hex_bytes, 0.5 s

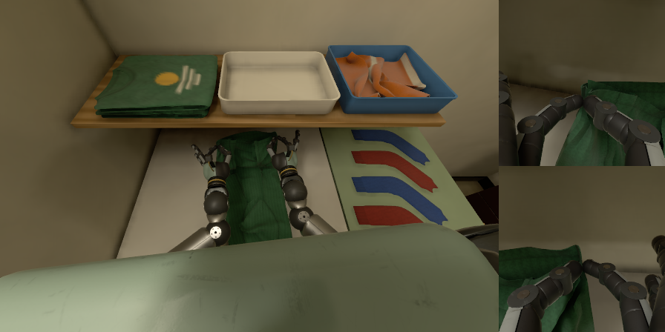R 111 532 443, -14 7 99, 99 -2 15, 0, tips 0 -9 145, 23 78 145, 0 8 148, -23 77 145. L -124 536 402, -11 10 99, 99 -5 11, 0, tips 0 11 144, 23 -84 143, 0 -6 146, -23 -86 142. Base. Head -6 59. Camera 1510, 0 86 52, 100 0 0

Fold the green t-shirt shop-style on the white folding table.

81F7DA97C800800800FFF80080080080080080080080080080080080082A7C496B800800800FFF80080080080080080080080080080080080069C7C6800800800
